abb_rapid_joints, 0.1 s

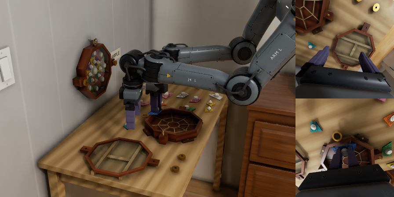R joints 18 -3 -7 73 -42 -92 -110, 506 -123 73, 0 0 -100, -35 -94 0, 21. L joints 24 -6 -14 74 0 -99 15, 556 110 138, 0 0 -100, 0 100 0, 94. Torso joints 633. Base. Camera 341 1192 719, 14 -90 -42, -99 -15 0
T_ROB_R: MoveAbsJ [18.2,-3.4,-7.3,72.8,-41.6,-91.8,-109.9], vmax, fine, tool0;
T_ROB_R: g_MoveTo 21.4;
T_ROB_L: MoveAbsJ [24.4,-6.2,-13.5,73.7,-0.2,-98.8,15.0], vmax, fine, tool0;
T_ROB_L: g_MoveTo 94.0;
Set_torso [633.2];
Set_base [0.0,0.0,0.0];

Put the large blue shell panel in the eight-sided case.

T_ROB_R: MoveAbsJ [19.4,-2.6,-10.2,69.4,-43.3,-88.8,-112.3], vmax, fine, tool0;
T_ROB_R: g_MoveTo 0.0;
